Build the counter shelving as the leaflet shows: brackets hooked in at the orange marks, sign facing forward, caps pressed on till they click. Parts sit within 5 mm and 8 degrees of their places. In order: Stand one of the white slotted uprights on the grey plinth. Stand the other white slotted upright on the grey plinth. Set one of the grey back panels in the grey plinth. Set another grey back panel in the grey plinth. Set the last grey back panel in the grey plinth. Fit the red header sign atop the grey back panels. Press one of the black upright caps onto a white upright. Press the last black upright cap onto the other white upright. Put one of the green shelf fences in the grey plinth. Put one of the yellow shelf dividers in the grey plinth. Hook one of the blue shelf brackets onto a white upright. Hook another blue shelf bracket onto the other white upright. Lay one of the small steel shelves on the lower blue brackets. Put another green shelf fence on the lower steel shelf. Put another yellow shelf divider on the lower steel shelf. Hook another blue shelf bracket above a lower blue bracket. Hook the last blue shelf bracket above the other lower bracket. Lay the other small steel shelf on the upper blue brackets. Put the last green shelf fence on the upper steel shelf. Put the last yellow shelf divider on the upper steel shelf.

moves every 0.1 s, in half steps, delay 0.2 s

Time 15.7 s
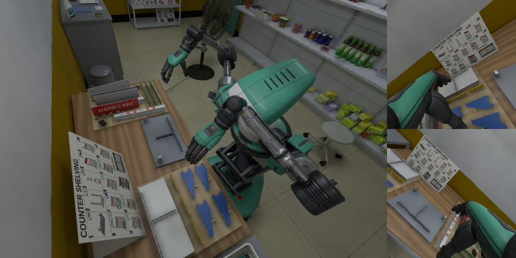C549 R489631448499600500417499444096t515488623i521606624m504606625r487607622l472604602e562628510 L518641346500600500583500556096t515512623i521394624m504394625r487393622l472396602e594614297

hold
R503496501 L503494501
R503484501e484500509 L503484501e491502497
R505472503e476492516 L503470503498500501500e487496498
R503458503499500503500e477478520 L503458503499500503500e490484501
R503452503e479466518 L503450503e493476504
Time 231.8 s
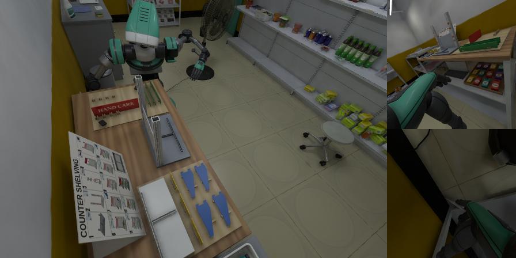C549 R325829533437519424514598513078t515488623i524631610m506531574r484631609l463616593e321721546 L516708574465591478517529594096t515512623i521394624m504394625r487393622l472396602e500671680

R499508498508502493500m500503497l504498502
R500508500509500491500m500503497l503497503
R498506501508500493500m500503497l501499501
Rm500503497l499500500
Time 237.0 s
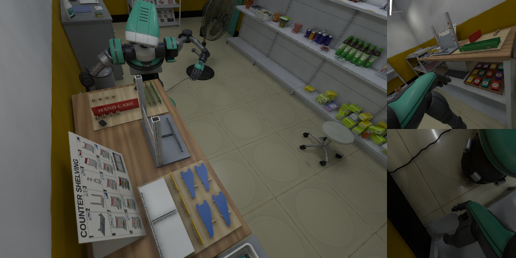C549 R327843535456571445549570552029t515527625i522602626m506540564r485587625l466588609e316711542 L516708574465591478517529594096t515512623i521394624m504394625r487393622l472396602e500671680

Ri499484501r502485497
Ri499486500r503486496
Ri500494500r503486495
Ri500496499r502487495
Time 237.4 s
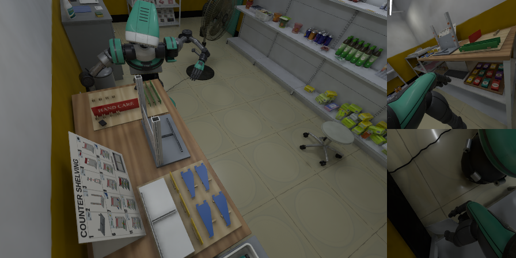C549 R327843535456571445549570552014t515531625i522580629m506540564r486567623l467581609e316711542 L516708574465591478517529594096t515512623i521394624m504394625r487393622l472396602e500671680

Ri500497499r501493497
Rr499502501
Ri500496499r497513505
Ri500495499r496514505
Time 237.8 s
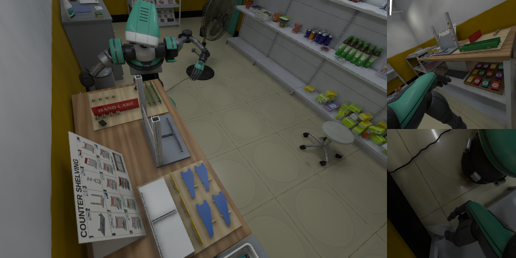C549 R327843535456571445549570552009t515532625i522570628m506540564r489552618l467581609e316711542 L516708574465591478517529594096t515512623i521394624m504394625r487393622l472396602e500671680

R499502498i500495498r496514504
R497504497i499496498r497512502
R497504497i499497498r501502500
R497504499i499495498r503494498
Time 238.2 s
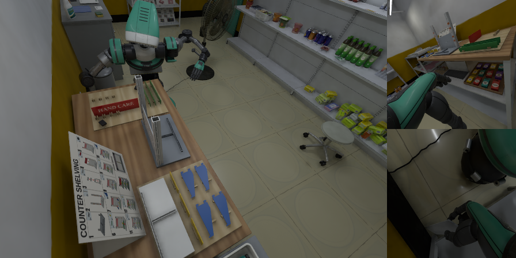C549 R327843535456571445549570552006t515532625i522565627m506540564r485567623l467581609e316711542 L516708574465591478517529594096t515512623i521394624m504394625r487393622l472396602e500671680

R499502498i500494498r503490498
hold
hold
Ri501501501
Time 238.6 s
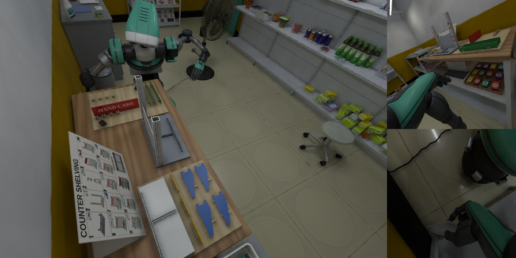C549 R327844535456571445549570552004t515532625i521560624m506540564r487566622l467581609e316712542 L516708574465591478517529594096t515512623i521394624m504394625r487393622l472396602e500671680

Rt502516497i500489496r500490498
Ri500488496
Ri499486494r501492498
Rt501514496i499487493r501496499
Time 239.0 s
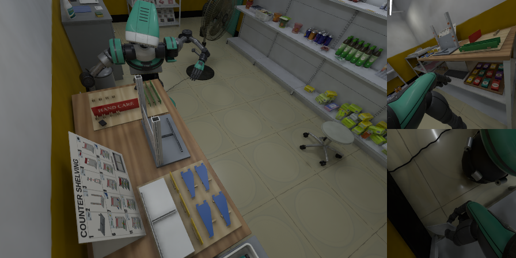C549 R327844534456571445549570552000t516538624i521554623m506540564r487558621l467581609e316712542 L516708574465591478517529594096t515512623i521394624m504394625r487393622l472396602e500671680

Rt502520493i498487493r501494499
Rt502520492i498487493r501493499
Rr501492498
Rr501491496
Rr501491495
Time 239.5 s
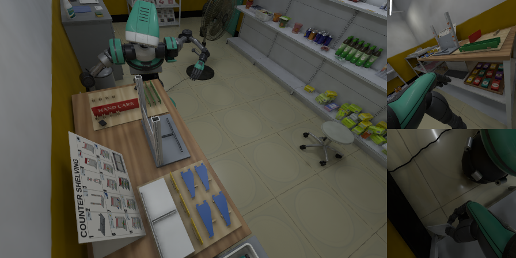C549 R327844534456571445549570552000t516540624i522553622m506540564r488554621l467581609e316712542 L516708574465591478517529594096t515512623i521394624m504394625r487393622l472396602e500671680

hold
R500500500500502500500
hold
hold
R503494503
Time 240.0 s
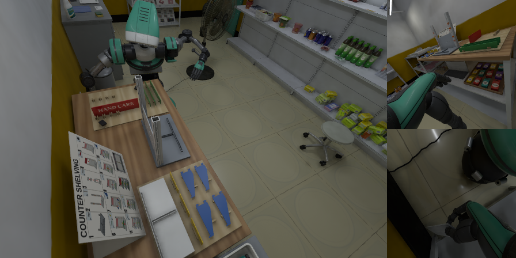C549 R327844534456571445549570552000t516539624i523552622m506540564r488552620l467581609e316712542 L516708574465591478517529594096t515512623i521394624m504394625r487393622l472396602e500671680

R507488508
R511484513502502499500
R512480517503502497500
R512480517504504494500
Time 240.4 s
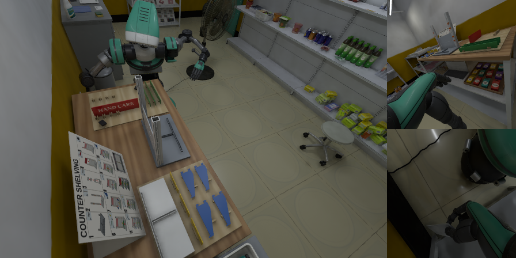C549 R328843535456571446549570552000t516539625i523552622m506540564r488551620l467581609e316711542 L516708574465591478517529594096t515512623i521394624m504394625r487393622l472396602e500671680

R510480518506504494500t502520492i498491497r500503501l506502500
R510482518506504494500t501520492r499505501
R511480520506504494500i497490496r499506501
R510480518506504494500t500519492i498488494
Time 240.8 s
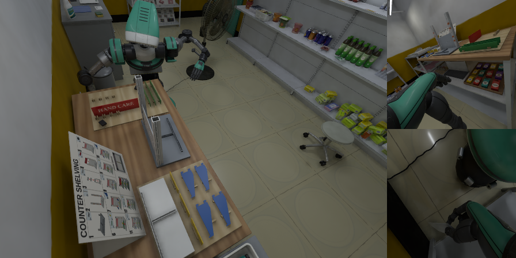C549 R330839539457575449552566554000t517540624i522553623m506540564r488553620l470583609e313708542 L516708574465591478517529594096t515512623i521394624m504394625r487393622l472396602e500671680

R512480517508504493500i498486493r500498499e484484509
R509482516506504494500r501492498
R510482518506504494500
R512480517506506494500
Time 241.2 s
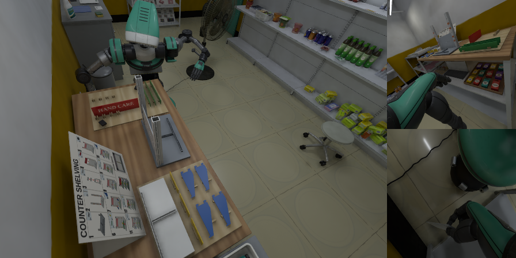C549 R332836543460579455557561555000t513540624i519553623m506540564r487557621l472583609e311705543 L516708574465591478517529594096t515512623i521394624m504394625r487393622l472396602e500671680

R513478519508506493500
R513478519506506492500
R517480520506508492500
R518482517506510494500
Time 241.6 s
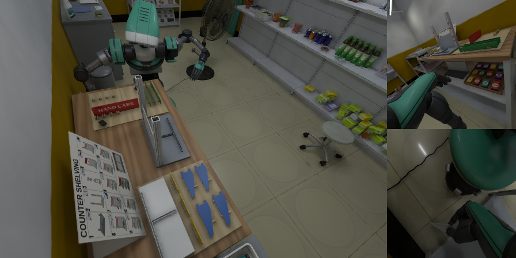C549 R335832547462583460562555556000t513540624i517553622m506540563r488553620l473583609e308701544 L516708574465591478517529594096t515512623i521394624m504394625r487393622l472396602e500671680

R518482515506510494500
R518482515504508494500
R518482515504510494500e488492515
R520482515504510492500
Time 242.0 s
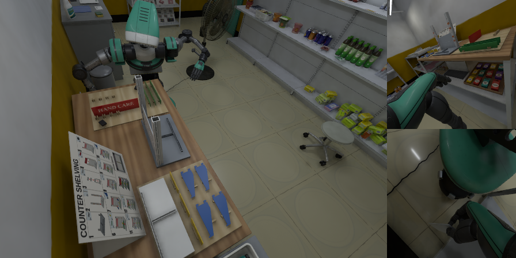C549 R339828550464587466568549554000t513540624i517553622m506540563r488553620l473583609e306698545 L516708574465591478517529594096t515512623i521394624m504394625r487393622l472396602e500671680

R518482515504510492500
R518482515504510492500
R518482515504510494500
R518482515504510494500
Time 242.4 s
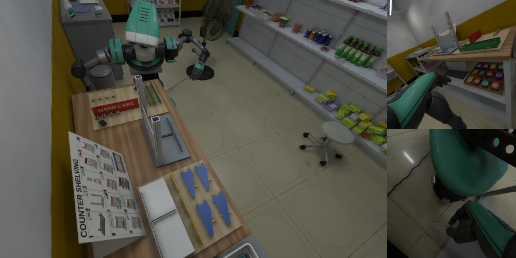C549 R342825553466589471574544551000t513540624i517553622m506540563r488553620l473583609e304696547 L516708574465591478517529594096t515512623i521394624m504394625r487393622l472396602e500671680

R520482515504510494500
R520482515504510494500
R518484515504510494500
R515484514503508495500
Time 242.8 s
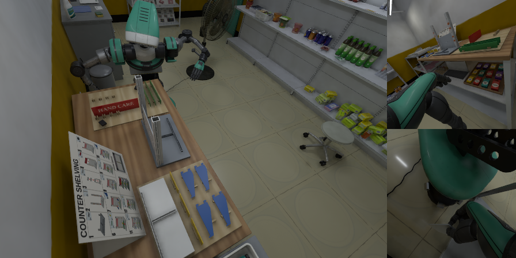C549 R346821557468592476579539547000t513540624i517553622m506540563r488553620l473583609e303695549 L516708574465591478517529594096t515512623i521394624m504394625r487393622l472396602e500671680

R513486513503508495500
R509490508
hold
hold
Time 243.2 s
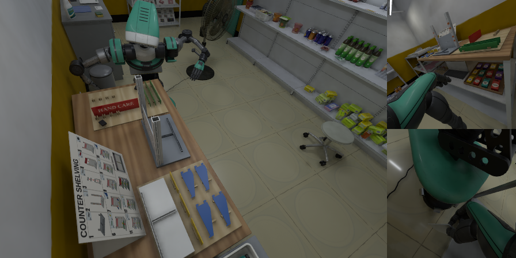C549 R349819560470593480583535543000t513540624i517553622m506540563r488553620l473583609e302693550 L516708574465591478517529594096t515512623i521394624m504394625r487393622l472396602e500671680

hold
R502496499 L500496500
R501490497e499490504 L501488502e501492504
R501478496e499480509 L499478503e504480507
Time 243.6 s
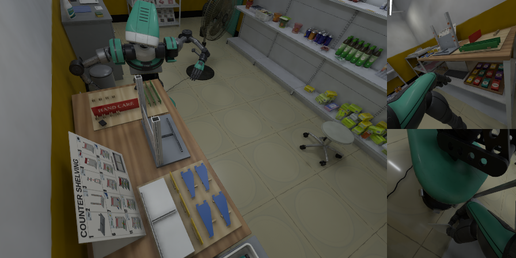C549 R350818560470593480583535543000t513540624i517553622m506540563r488553620l473583609e302693550 L516708574465591478517529594096t515512623i521394624m504394625r487393622l472396602e500671680

R499468496497500499500e498466513 L499466503497500499500e509464509
R501460497e501460515 L499460503e514454510
R502452499e499452515 L501450502e516446511
R502444499e497446518 L501444502e518446511
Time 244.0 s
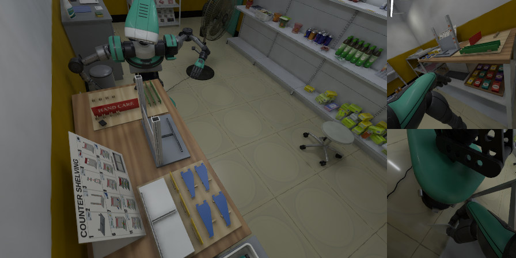C549 R350813559471593479583535543000t513540624i517553622m506540563r488553620l473583609e301689552 L516702574466591477517530594096t515512623i521394624m504394625r487393622l472396602e500668681

R500444500e497446518 L500444500e518444509
R499450498e501450515 L500450500e516444509
R500456500e501454510 L500456500e515446508
R500458500e503456509 L500458500e513450508
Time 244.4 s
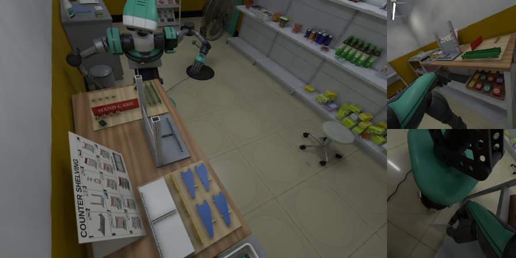C549 R350802558471593479583535543000t513540624i517553622m506540563r488553620l473583609e301679555 L516691574466591477517530594096t515512623i521394624m504394625r487393622l472396602e504657683

R500458500e503456509 L500458500e513450508
R500458500e503456509 L500458500e513450508
R499458503e503458509 L500460500e513450506
R499460503e503458509 L500460500e513452506
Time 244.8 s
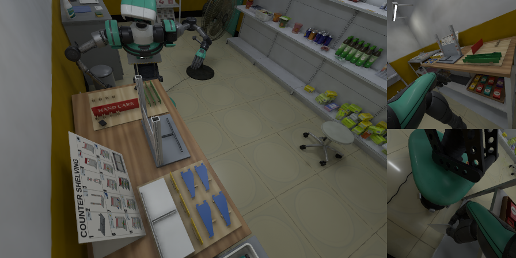C549 R350794558471593479583535543000t513540624i517553622m506540563r488553620l473583609e301670557 L516682574466591477517530594096t515512623i521394624m504394625r487393622l472396602e507646685

R498456501e501456510 L500458500e513450506
R500456500e501456510 L501456502e513450506
R501458502e503458509 L500460500e512450504
R500460500e505458509 L500460500e512450504
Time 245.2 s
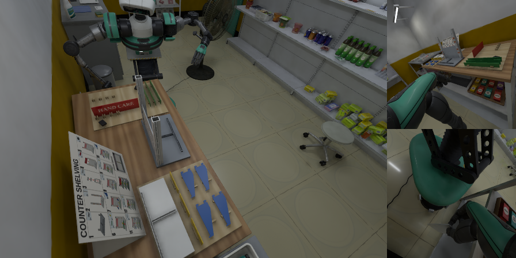C549 R350785558471593479583535543000t513540624i517553622m506540563r488553620l473583609e302661559 L516674574466591477517530594096t515512623i521394624m504394625r487393622l472396602e510636686

R500458500e505456509 L500458500e512448504
R501452502e501452510 L500452500e512446504
R499454503e501454510 L500456500e511448503
R498458501e503456509 L500460500e511450503
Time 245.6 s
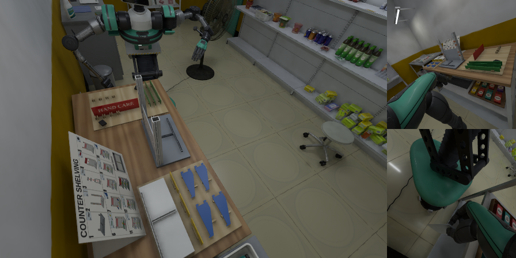C549 R350777558471594479583535543000t513540624i517553622m506540563r488553620l473583609e303652561 L516665574466591477517530594096t515512623i521394624m504394625r487393622l472396602e513626687

R500454500e501454510 L500456500e511446503
R501452502e501454510 L502454499e509444503
R499456503e501456510 L500456500e509448501
R499456503e501458510 L500458500e509450501
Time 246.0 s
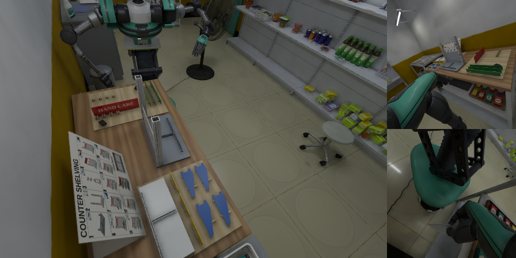C549 R350767559471594479583535543000t513540624i517553622m506540563r488553620l473583609e303643563 L516656574466591477517530594096t515512623i521394624m504394625r487393622l472396602e515615687

R500454500e500458513 L500456500e509448501
R501458502e502462512 L502460499502500499500e510446499
R501468502e506468511 L500468500e510448499
R499478503503500501500e505478509 L500480500e508460497
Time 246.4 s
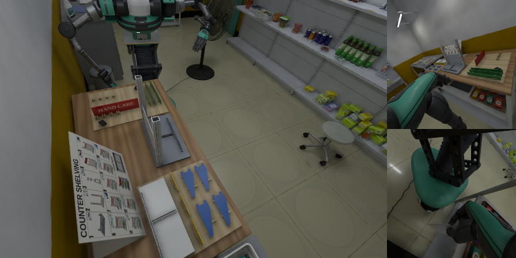C549 R350758559471594480583535543000t513540624i517553622m506540563r488553620l473583609e303634565 L516648574466591477517530594096t515512623i521394624m504394625r487393622l472396602e517605687

R501488502e501490510 L500488500e504476499
R501496502 L500498500501500502500e502490499
L499498498e501498497
hold
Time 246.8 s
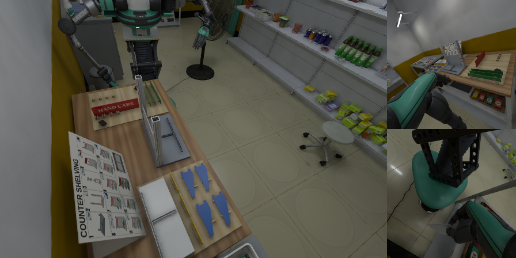C549 R350755560471594481583535543000t513540624i517553622m506540563r488553620l473583609e304629567 L516644574466591478517529594096t515512623i521394624m504394625r487393622l472396602e518596687

hold
hold
B499502498
B498511492
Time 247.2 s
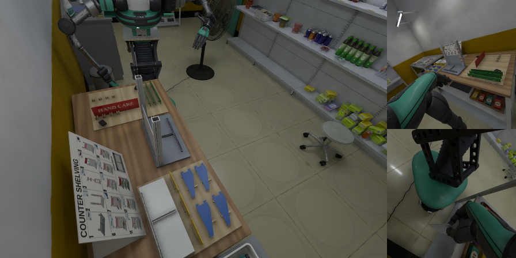C549 R350755560471594481583535543000t513540624i517553622m506540563r488553620l473583609e304629567 L516644574465591478517529594096t515512623i521394624m504394625r487393622l472396602e519596687

B495523484
B493534477
B491539473
B492541471
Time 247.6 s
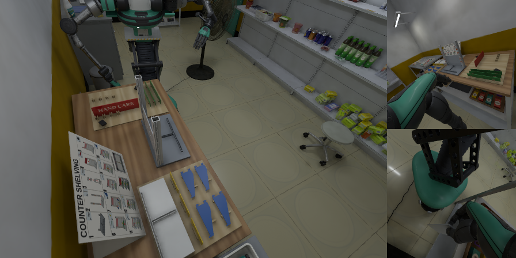C549 R352755564470594482585534541000t513540624i517553622m506540563r488553620l473583609e306629572 L518644573465591479520529594096t515512623i521394624m504394625r487393622l472396602e524596686

B492538473
B494531478
B496520485
B498510491
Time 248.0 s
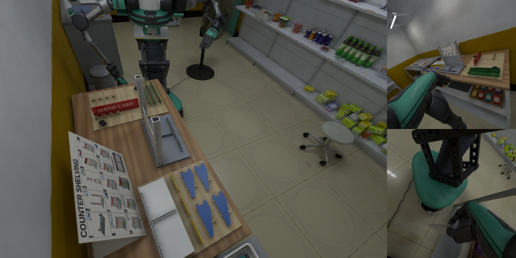C549 R363755577469594484587535534000t513540624i517553622m506540563r488553620l473583609e316629588 L529644573463591482527529592096t515512623i521394624m504394625r487393622l472396602e542596685

B498509488
B496515475
B495525458
R505494503 B494534445
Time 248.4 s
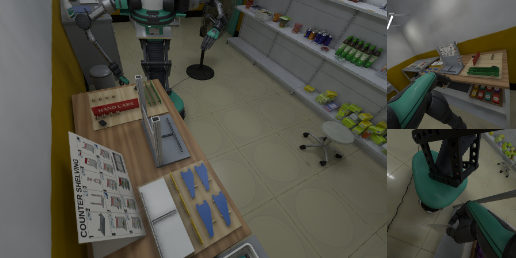C549 R365755581468594485589535531000t513540624i517553622m506540563r488552620l473583609e320629594 L530644571463591483531529591096t515512623i521394624m504394625r487393622l472396602e549596683

B493541435
B493544428
B493545425
B493543428
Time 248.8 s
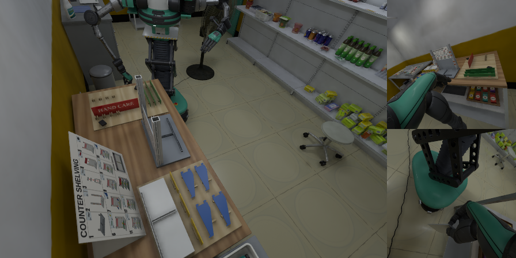C549 R370755597466594490592535516000t513540624i517553622m506540563r488552620l473583609e327629615 L533644561460591489545529585096t515512623i521394624m504394625r487393622l472396602e566596670

B493539435
B495533446
B496525460
B497514476
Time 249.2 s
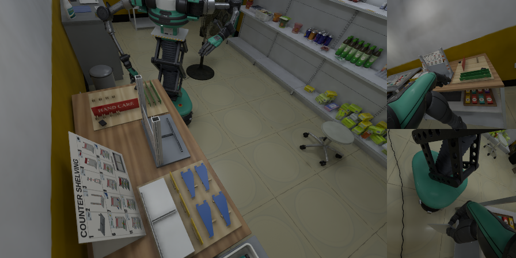C549 R378755615465594497594535498000t513540624i517553622m506540563r488552620l473583609e340629641 L531644548459591497560529574096t515512623i521394624m504394625r487393622l472396602e586596648

B499507488
B500508488
B501515478
B501525465
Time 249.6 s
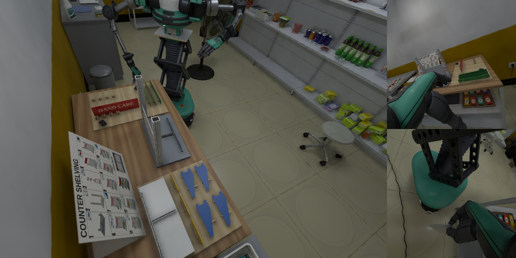C549 R382755620465594499593535492000t513540624i517553622m506540563r488553620l473583609e347629651 L530644543459591500565529570096t515512623i521394624m504394625r487393622l472396602e592596637

B502534454
B503541443
B505547433
B506552425
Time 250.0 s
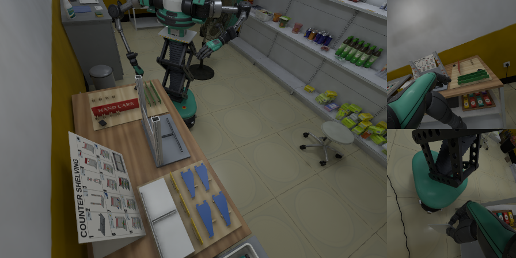C549 R390755626465594503592535482000t513540624i517553622m506540563r488552620l473583609e357629659 L528644534459591504572529563096t515512623i521394624m504394625r487393622l472396602e600596623

B506555420
B506557418
B506558418
B506557420
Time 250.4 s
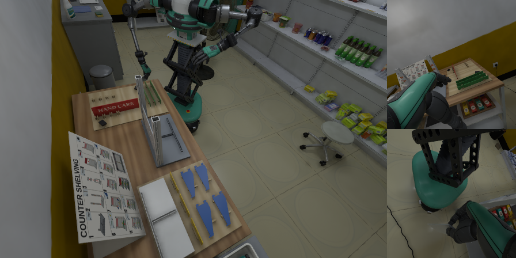C549 R406755635467594511586535463000t513540624i517553622m506540563r488552620l473583609e380629674 L522644515461591513584529546096t515512623i521394624m504394625r487393622l472396602e611596589

B505553424
B505549430
B504543439
B503536449
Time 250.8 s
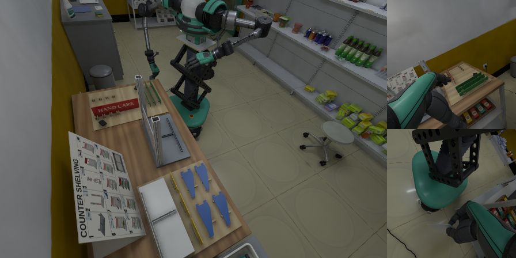C549 R426755640469594518576535445000t513540624i517553622m506540563r488552620l473583609e409629684 L513644497465591522592529527096t515512623i521394624m504394625r487393622l472396602e615596550

B501527461
B501518474
B500509487
B503508494
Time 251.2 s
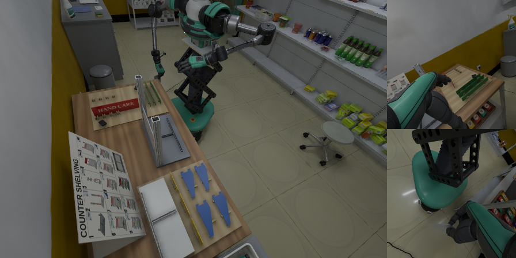C549 R438755641472594522567535435000t513540624i517553622m506540563r488552620l473583609e429629687 L505644488468591526595529514096t515512623i521394624m504394625r487393622l472396602e612596523

B507516494
B514530489
B519542485
B523551481
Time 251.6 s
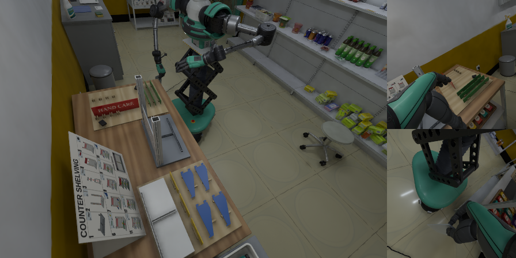C549 R440755639473594522566534433000t513540624i517553622m506540563r488552620l473583609e433629685 L502643485469591526595529511096t515512623i521394624m504394625r487393622l472396602e611596516

B525556479
B526557478
B525553480
B521546482
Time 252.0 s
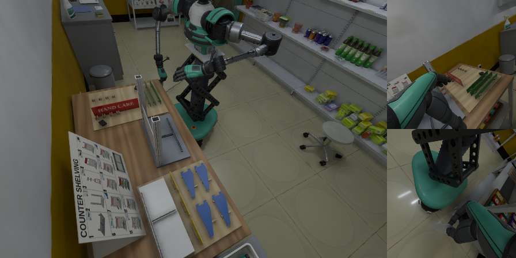C549 R446755619474594524562535430000t513540624i517553622m506540563r488552620l473583609e441629669 L500644462470591529595529507096t515512623i521394624m504394625r487393622l472396602e610596491

B516536486
B510523491
hold
hold
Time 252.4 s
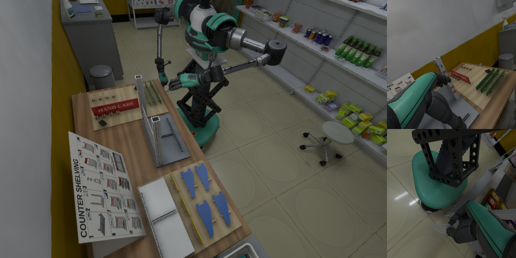C549 R450755604475593525559535427000t513540624i517553622m506540563r488552620l473583609e448629652 L496645444471591530596529502096t515512623i521394624m504394625r487393622l472396602e608596466

hold
hold
hold
hold
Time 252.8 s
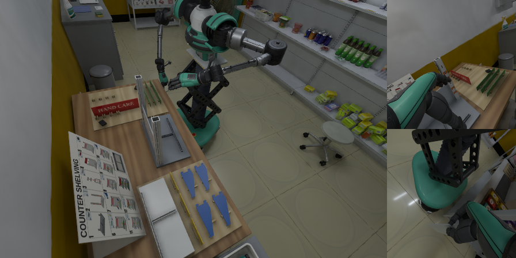C549 R450755604475594525558535427000t513540624i517553622m506540563r488552620l473583609e449629650 L496644445472591530596529501096t515512623i521394624m504394625r487393622l472396602e607596463

hold
hold
hold
hold
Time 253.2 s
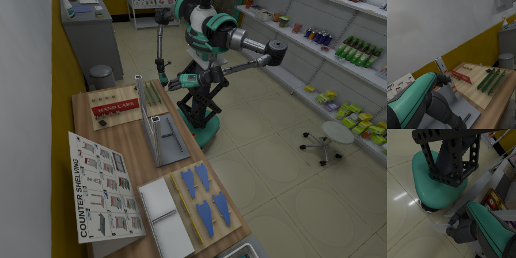C549 R450755603475594525558535427000t513540624i517553622m506540563r488552620l473583609e449629650 L496644443472591530596529502096t515512623i521394624m504394625r487393622l472396602e607596463

hold
hold
Li501500500r500513502l500503502
Li502500500m501500500r500540494l502524507
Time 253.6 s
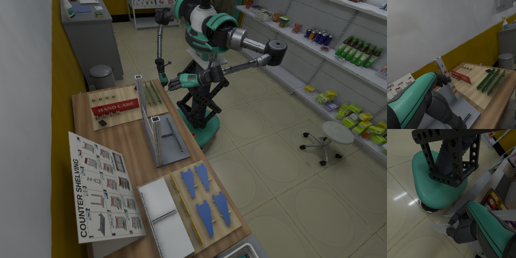C549 R450755604475594525558535427000t513540624i517553622m506540563r488552620l473583609e448629650 L496644444472591530596529502096t515512623i521394624m504394625r487393622l472396602e607596463

Li502500500m502500500r502561468l506556494
Lr503550450l507560465
Lr502524457l504537454
Lr501505479l501509465
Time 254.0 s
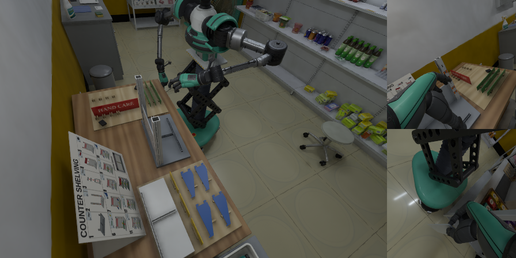C549 R450755604475594525558535427000t513540624i517553622m506540563r488552620l473583609e448629650 L496644444472591530596529502096t515512623i523394624m505394625r488449603l476440605e607596463

hold
Lt500499500i501503501m500501500r500499495l501499495
R494486500500504500500 Lt500494501i501510501m500507500
R485470499498510501500 Lt500488501i500515501m500512500
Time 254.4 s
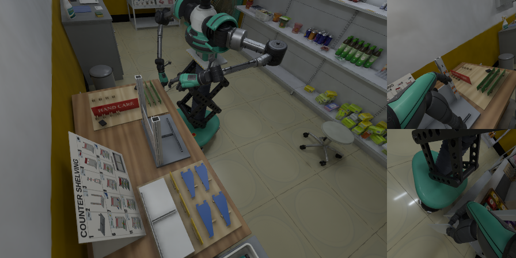C549 R450755604475594525558535427000t513540624i517553622m506540563r488552620l473583609e448629650 L496644444472591530596529502096t515512623i523395624m506394625r490461571l478462561e607596463

R472448497498516501500 Lt500485501i500512500m500512500
R463434497498520501500 Lt500487500i500511500m500512500r500500499
R459424497498524501500 Lt500488500i500511500m500512500
R454420496498526501500 Lt500486500i500511500m500512500
